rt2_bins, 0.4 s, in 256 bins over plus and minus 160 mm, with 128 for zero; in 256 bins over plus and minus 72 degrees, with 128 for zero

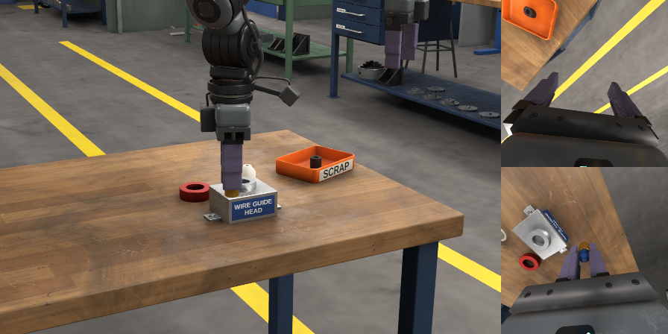R 357 -428 93, 0 0 -100, 55 -83 0, 21. L 453 97 202, 0 0 -100, 0 100 0, 94. Base. Camera 922 -1458 491, -44 85 -31, 89 46 0

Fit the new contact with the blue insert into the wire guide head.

0 109 186 130 128 128 128 255 128 128 128 128 128 128 0 128 128 128
